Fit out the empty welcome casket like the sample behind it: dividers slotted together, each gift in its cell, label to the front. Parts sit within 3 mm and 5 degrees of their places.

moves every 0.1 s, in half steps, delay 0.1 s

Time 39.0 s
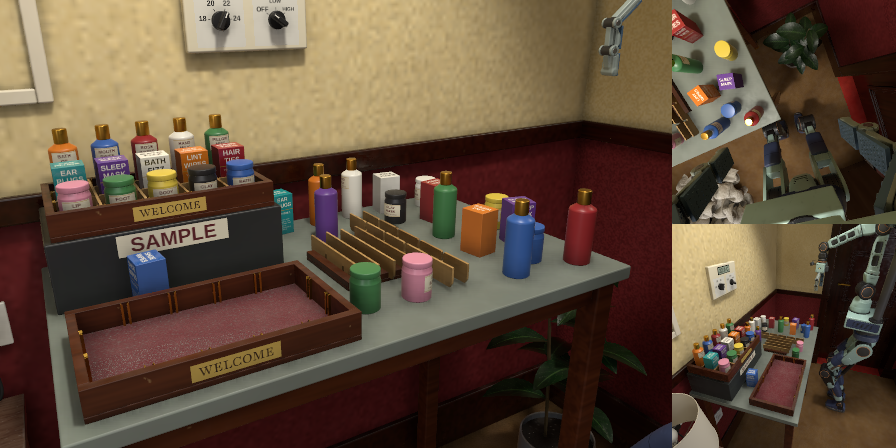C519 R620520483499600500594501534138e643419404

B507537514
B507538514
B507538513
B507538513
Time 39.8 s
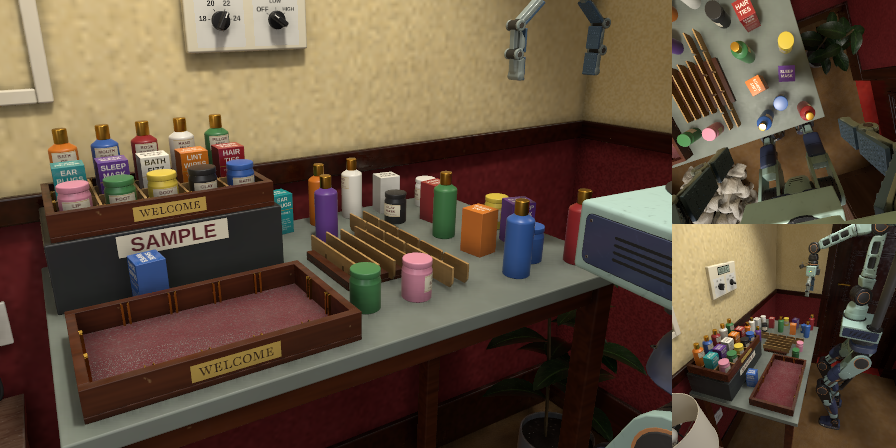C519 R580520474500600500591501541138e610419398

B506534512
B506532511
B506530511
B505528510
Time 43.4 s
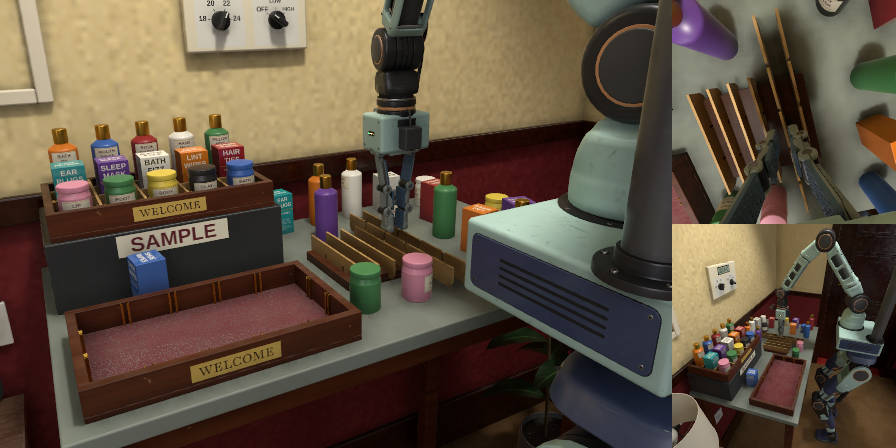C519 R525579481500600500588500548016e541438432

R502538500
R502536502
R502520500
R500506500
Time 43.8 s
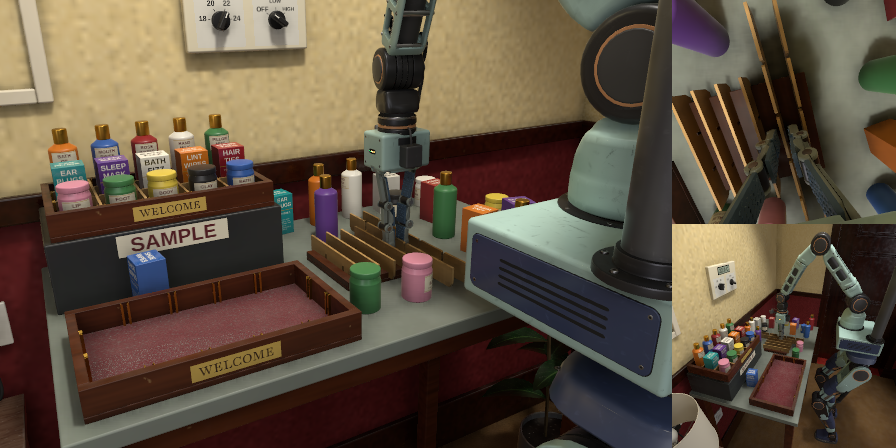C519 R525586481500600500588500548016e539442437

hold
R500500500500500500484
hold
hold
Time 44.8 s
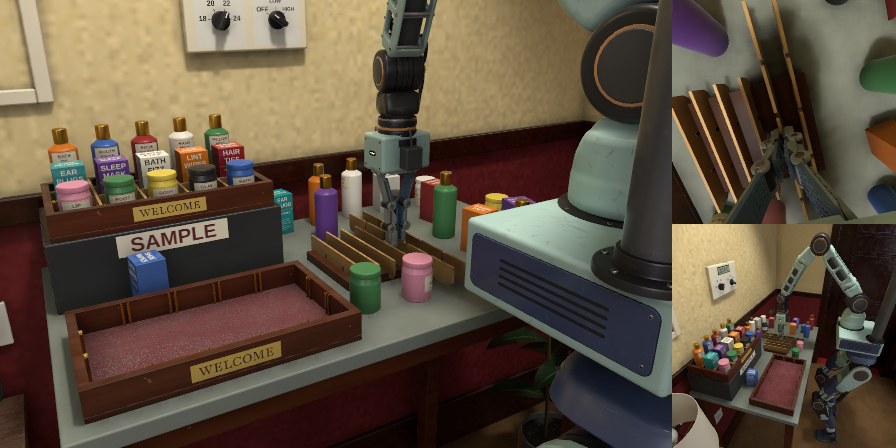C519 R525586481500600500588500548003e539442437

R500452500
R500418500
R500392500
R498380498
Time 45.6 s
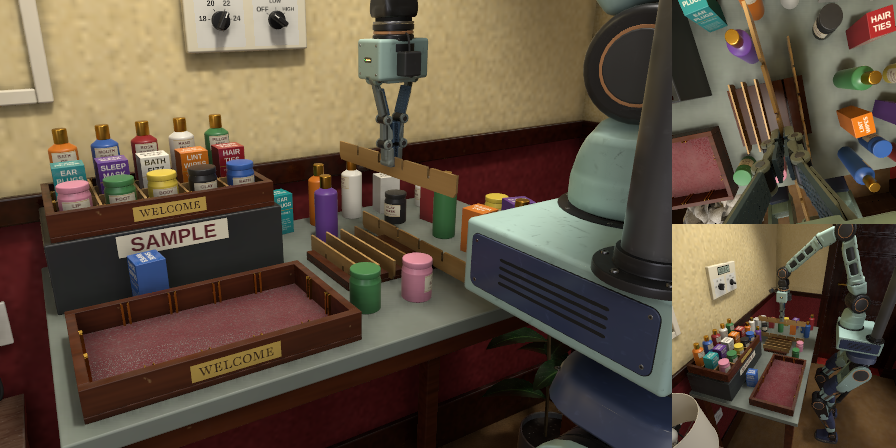C519 R520544477500600501582500558003e555425412

R424458436498452500500
R417484431498448500500
R417498429500448500500
R417502429500448500500
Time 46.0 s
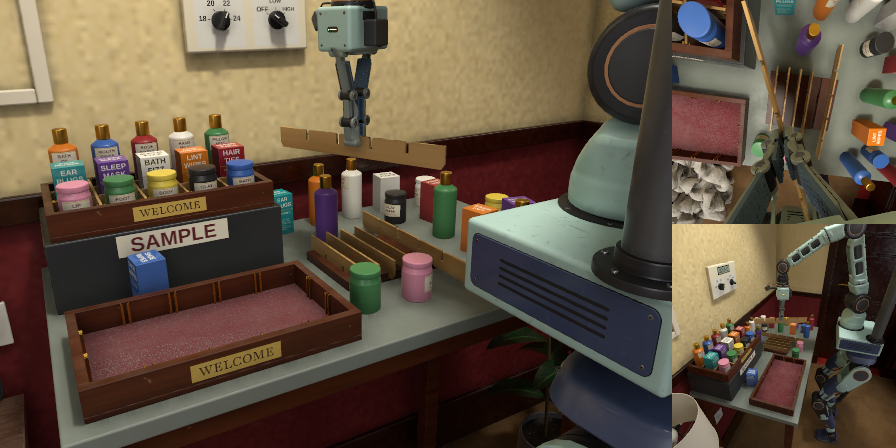C519 R503539462501600501554499584003e554424407

R419502429498448502500
R419504429498448502500
R419512429500448500500e463510490
R419536429500448500500
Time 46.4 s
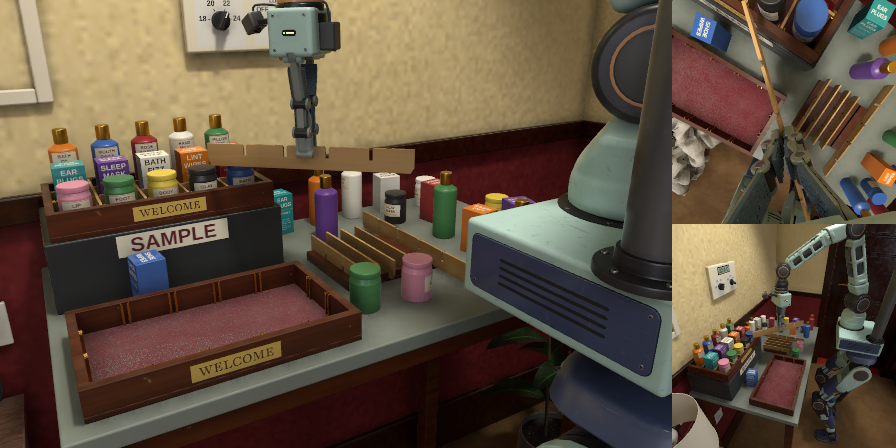C519 R485540446501600500517500599003e548425405

R419564429500448502500
R419588431498450502500
R421604432498450502500
R422606434500452502500
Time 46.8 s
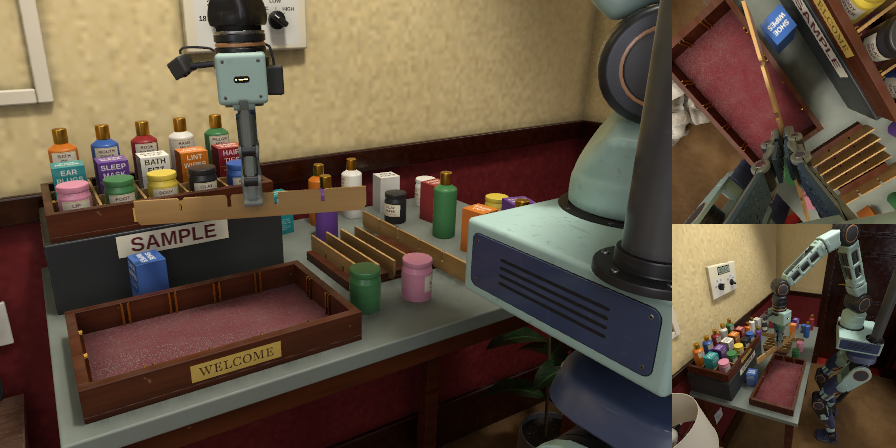C519 R467558431501600500478500598003e531434408

R430596441500456502500
R448572457500466502500
R469544473500480504500
R487518489500492504500
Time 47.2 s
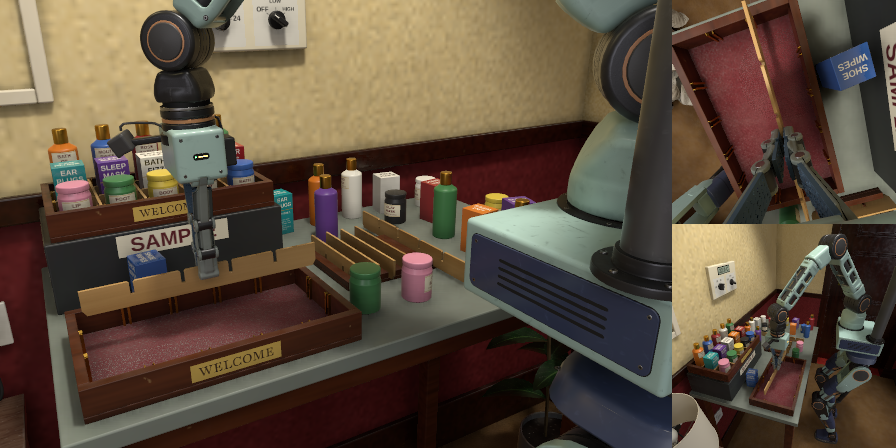C519 R455574421501600500454500589003e517444408

hold
hold
hold
hold
hold
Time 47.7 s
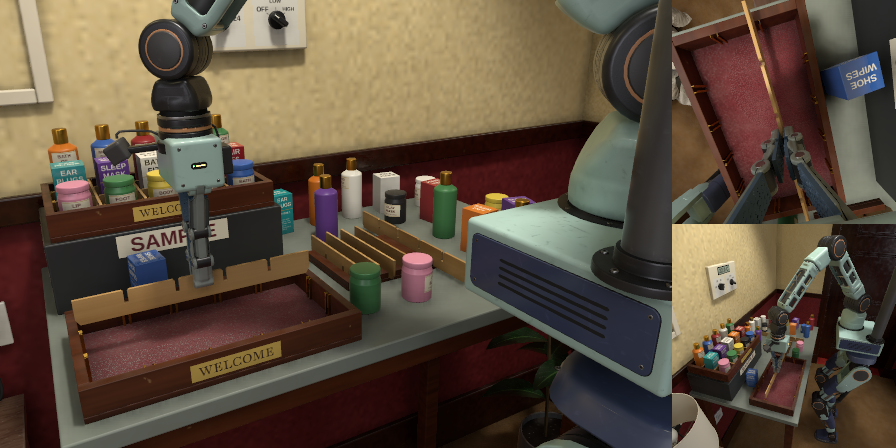C519 R455575420500600500453500588003e517444408

R500506504
R499514506
R500530504
R500540502
R500542500
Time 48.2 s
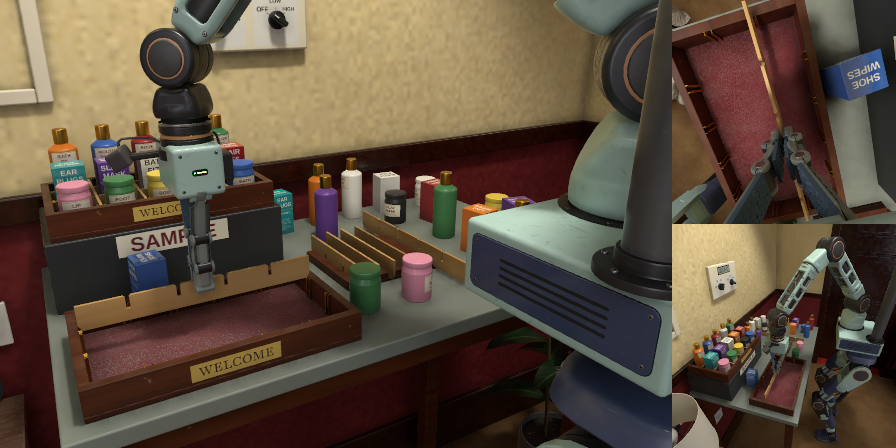C519 R455579421500600500453500588003e514447410

R500538500
R500524500
R498510500500498500510
R500504500500498500508
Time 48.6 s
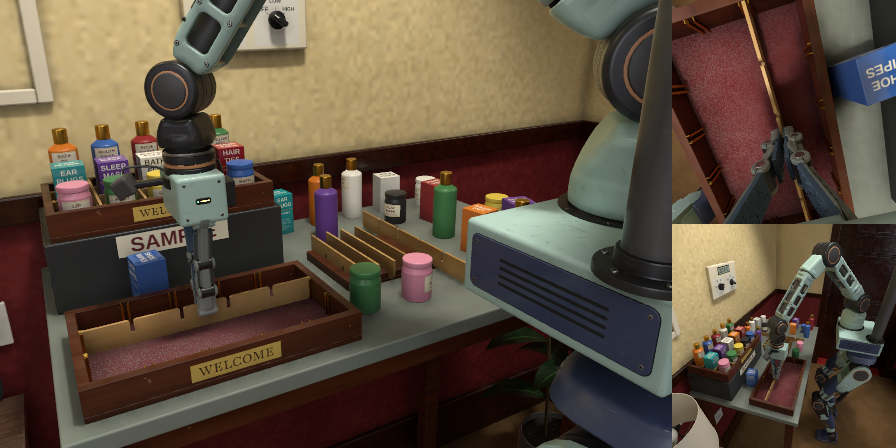C519 R455586421500600500453500588003e512450410

R500504500500500500500
hold
hold
hold
R500478500
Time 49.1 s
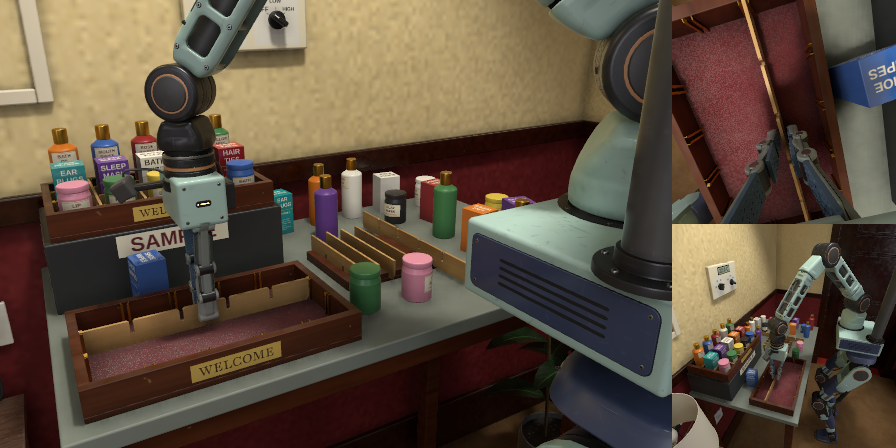C519 R455587421500600500452500588014e511451410

R502458500
R504456502500502500500
R509468509500506500500
R529482527500518500500
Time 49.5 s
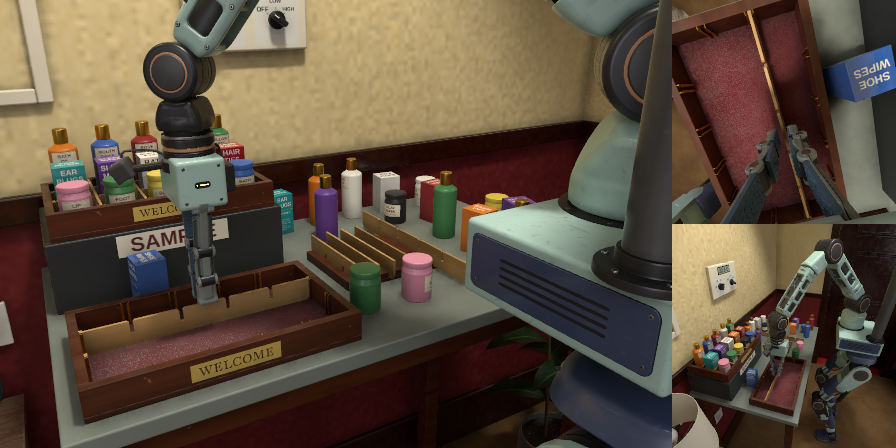C519 R455579422500600500453500588014e516446410

R558494546500532498503
R578500566500546500503e533476511
R593502578500556500500
R600500583500558500500
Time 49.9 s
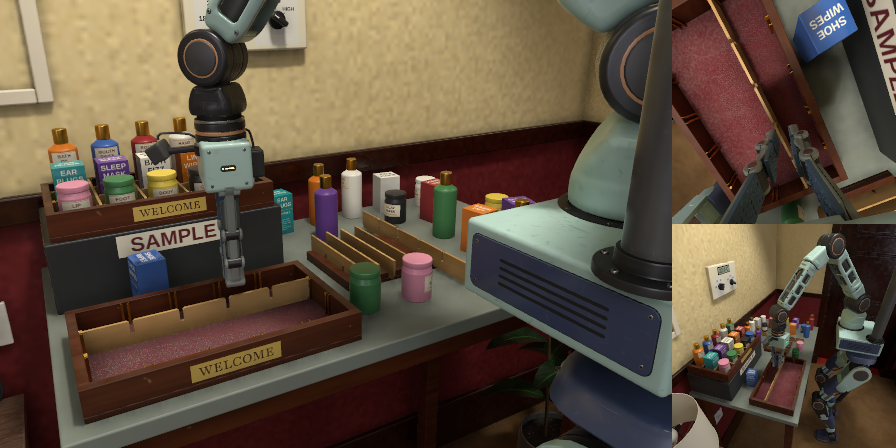C519 R469578433500600500480500598017e523440413

R602500583500558500500
R602500581500560500500
R602502583500560498500
R598500582500558498500
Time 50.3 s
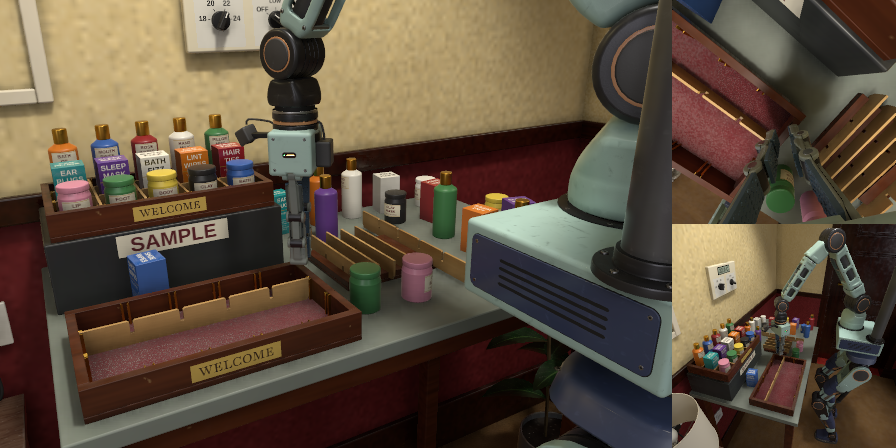C519 R491578451499600500525500597017e533437419

R600500585500558498500
R600500585500558500500
R600500585500558500500
R594500580500554498500
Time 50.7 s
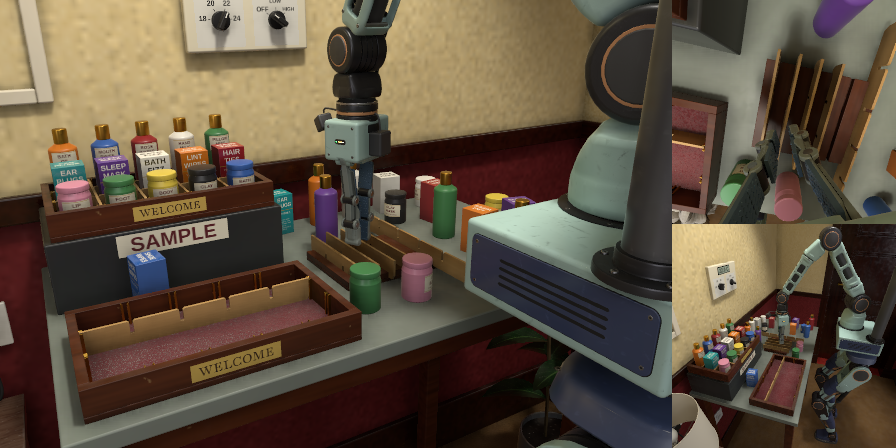C519 R514578470499600500565501576017e541436428

R585500573500550498500e515510530
R563500553500538498500e508508521
R541500532502524498500e505506515
R518500516502510498500e501502506
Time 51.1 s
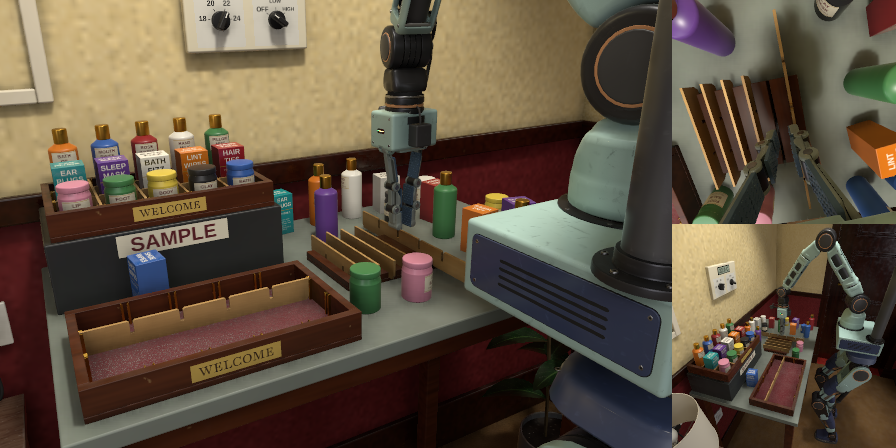C519 R530578484500600499587501550017e544438433

Re498502502
hold
hold
R500518498
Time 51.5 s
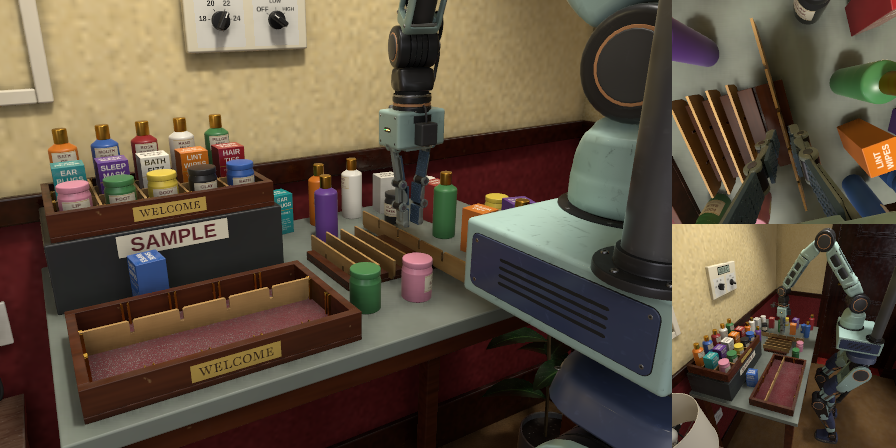C519 R532578485500600500588500548017e543438433

R500534498
R498540500
R498536500
R500522500
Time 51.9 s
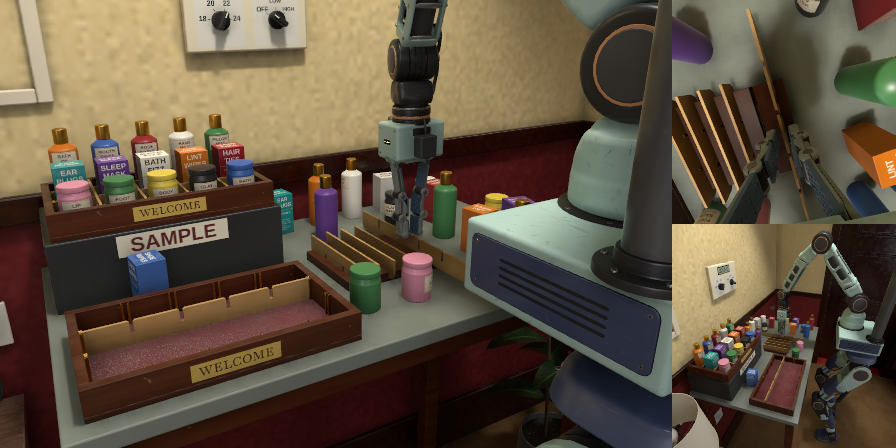C519 R531585485501600500588499548017e541442438

R502506500500500502500
hold
R500500500500500500483
hold
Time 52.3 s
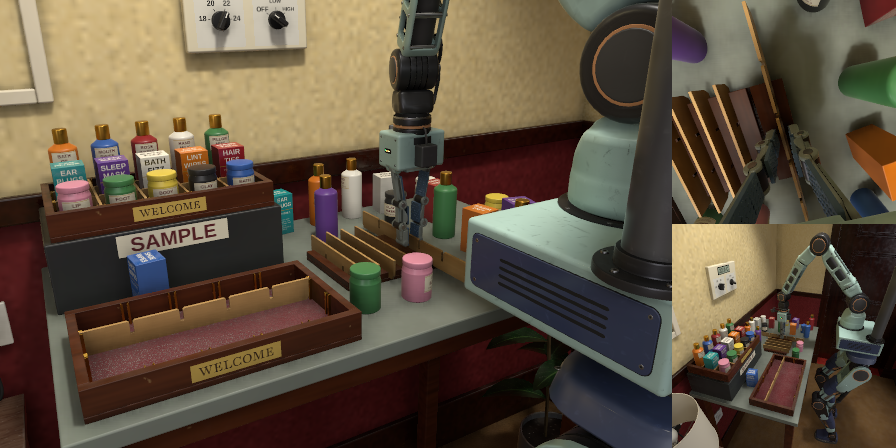C519 R532586485500600500588500548017e542442439

hold
hold
hold
hold
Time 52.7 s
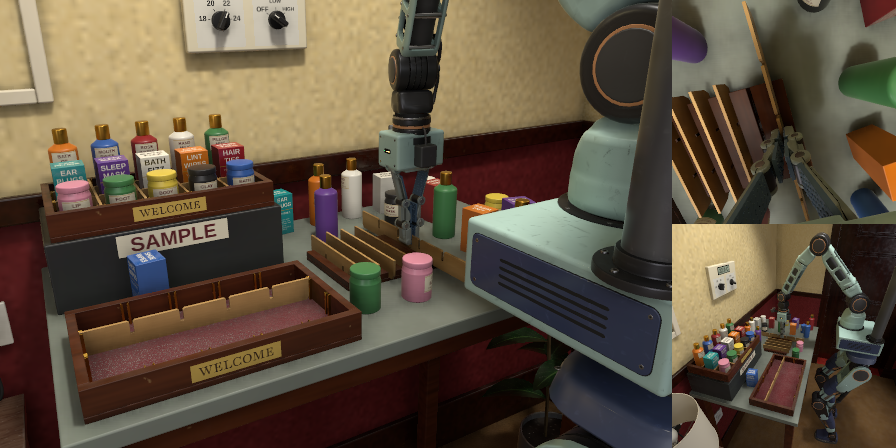C519 R532586485500600500588500548003e541442439

hold
hold
R500478500
R498454496
R496428481500494500500
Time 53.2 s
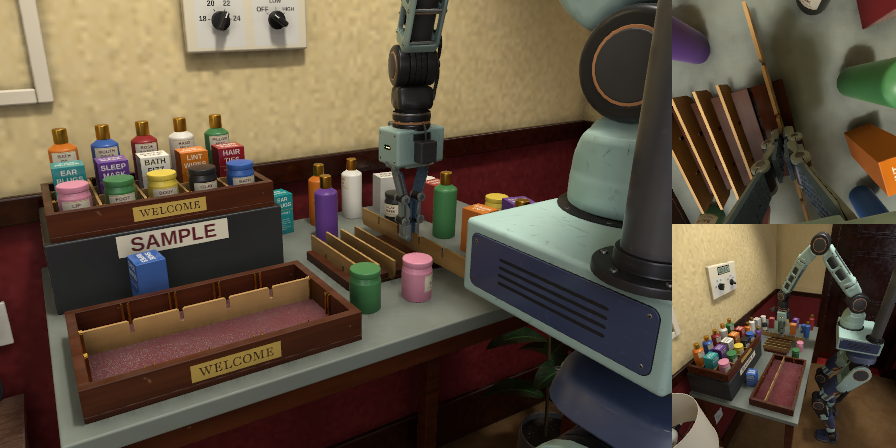C519 R531582485500600500588500548003e543439436

R494416465500486500500
R483436434500474500500
R471470407498462498500
R461492393498454498500
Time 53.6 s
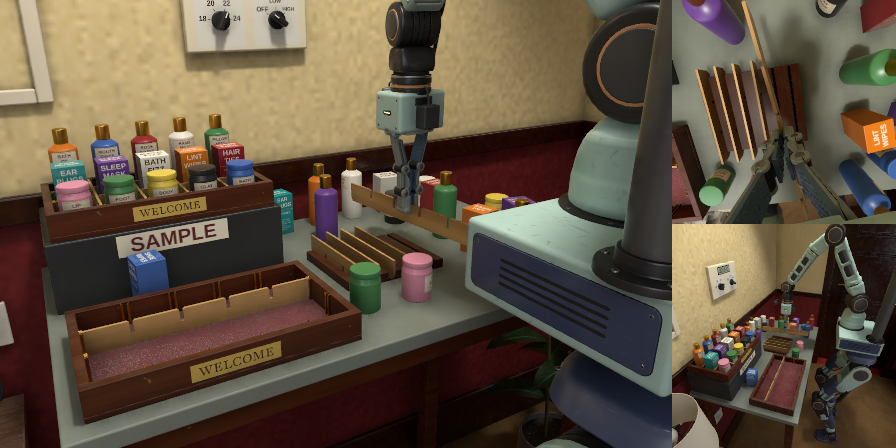C519 R528569471500600501577500564003e549429421

R455498393498452500500
R448500398498452500500
R442500402498452500500
R435500409498452500500
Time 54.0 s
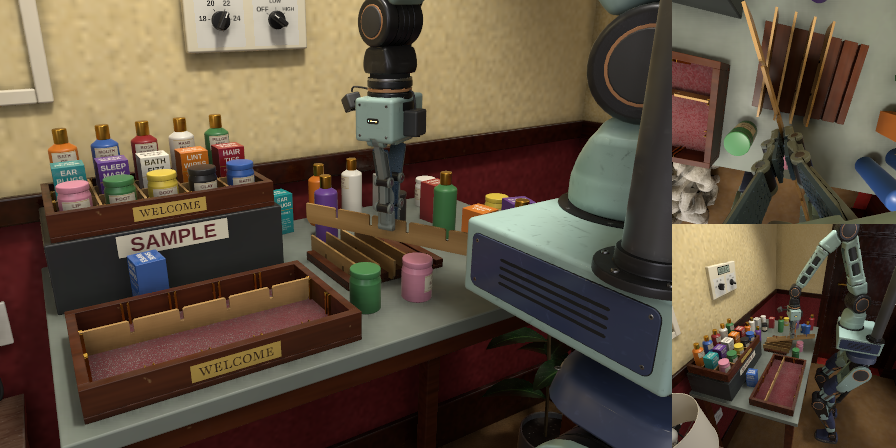C519 R516568448501600501548499588003e549426411

R433500413498452502500
R426500418498452502500
R420500421500452502500
R415502425500452500500
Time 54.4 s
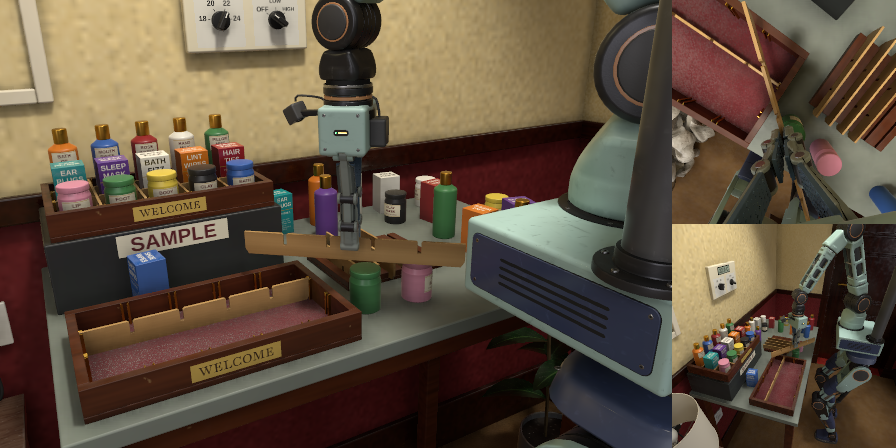C519 R500568430500600501513499599003e544427405

R409500430498452500500e456516481
R402500436498452502500
R397502441498452502500
R399510449500454502500
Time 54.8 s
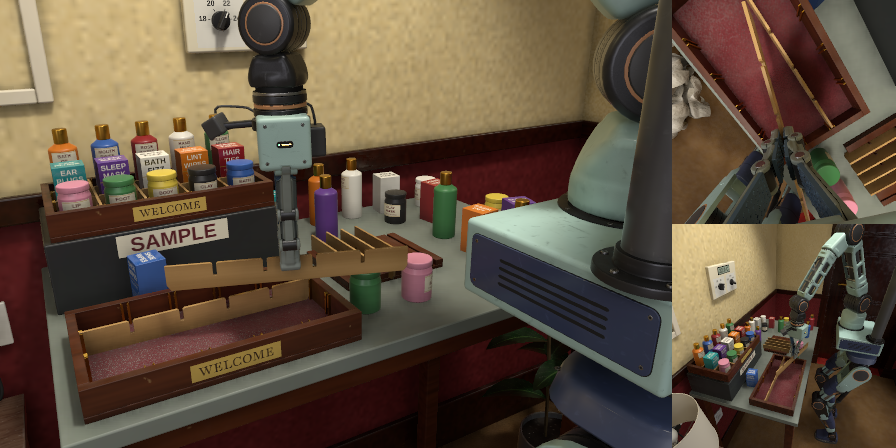C519 R479569415501600500476500597003e533431402

R402520456500458502500
R427528468500470502500
R455530483500482502500
R479518494
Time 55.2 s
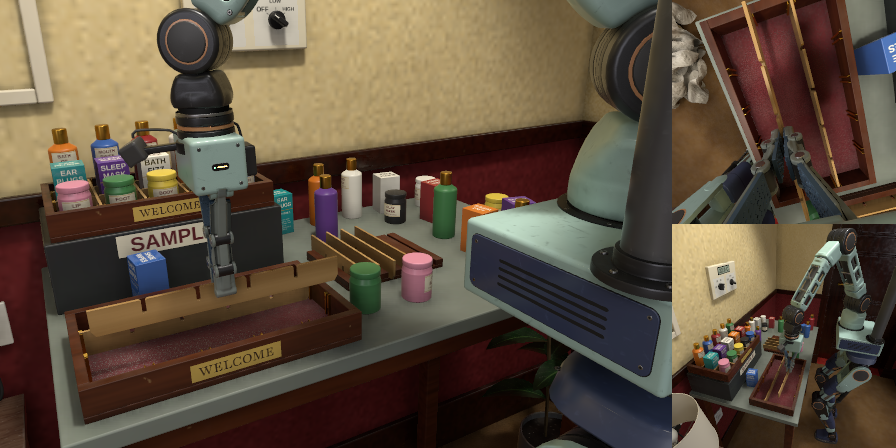C519 R462574408501600500453500588003e521439402

hold
hold
R502500500500500500500
hold
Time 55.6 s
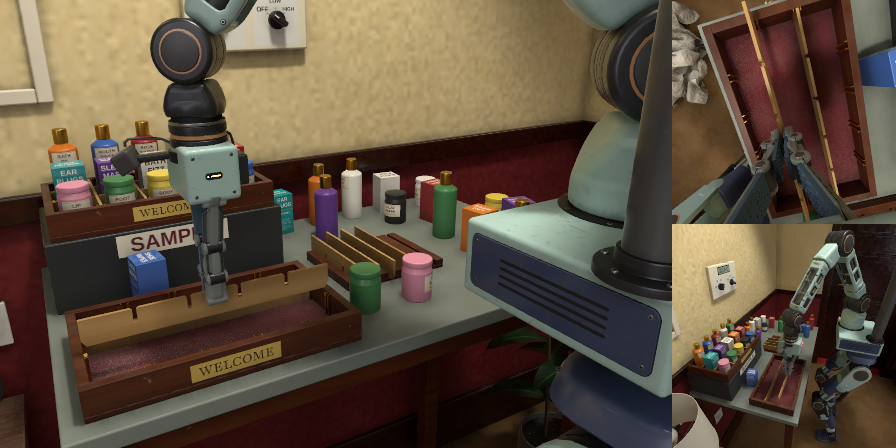C519 R462575408500600500453500588003e521440402

R500506500
R500512502
R500528502
R500542500
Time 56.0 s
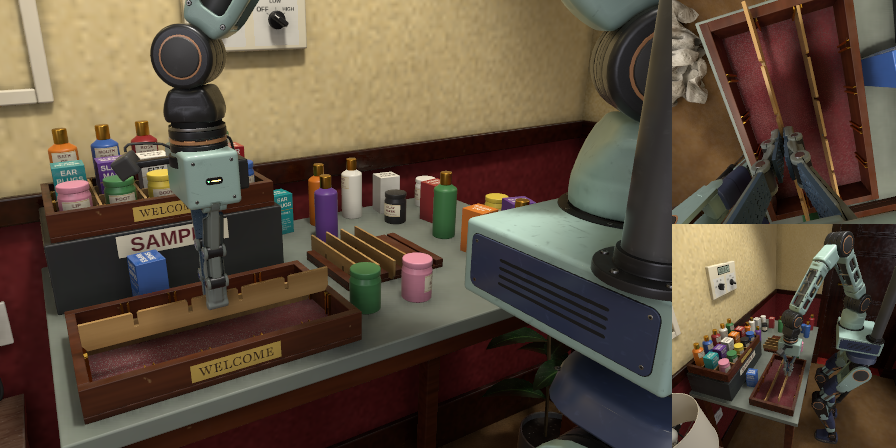C519 R462578408500600500452500588003e519442403

R500544500
R500536500
R500522500
R500512500500500500510
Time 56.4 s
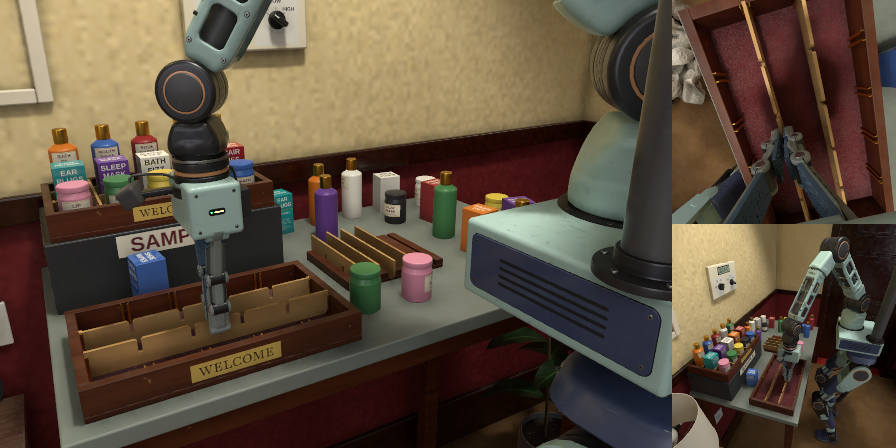C519 R462586408500600500453500588003e514446404

R500504500500500500508
hold
hold
hold
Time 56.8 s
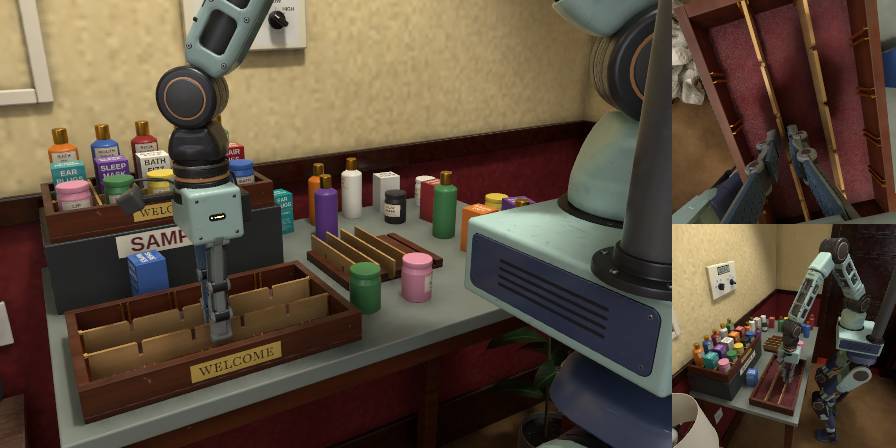C519 R462586408500600500453500588014e514446404

hold
hold
hold
hold
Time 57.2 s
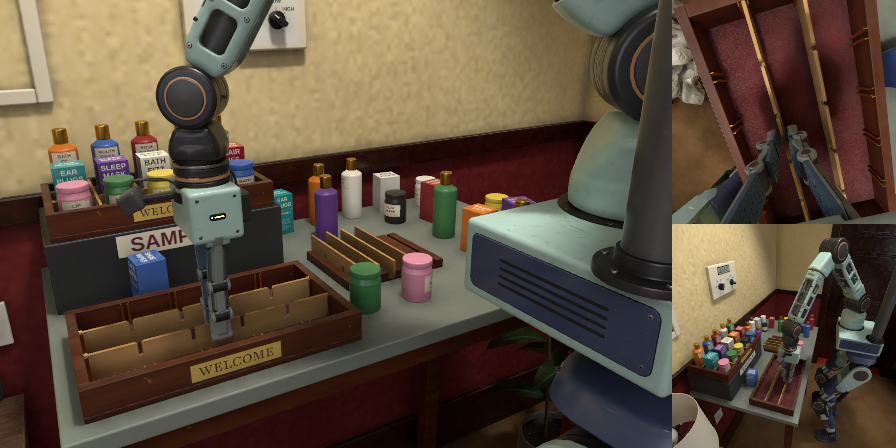C519 R462586408500600500453500588014e514446404

R500480500
R500460500
R504456502500502500500
R507466511500508500500
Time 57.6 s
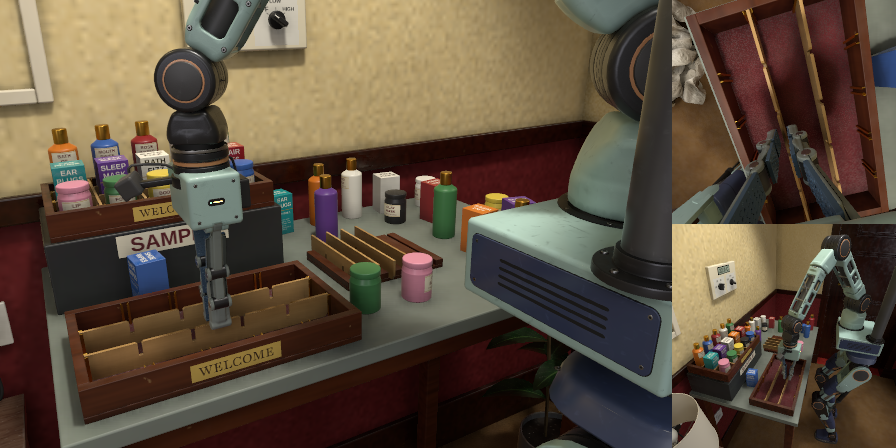C519 R462580408500600500453500588014e518442403

R521482534500526500500
R536496562500546500503
R554502586498564500500
R562500601498576500500
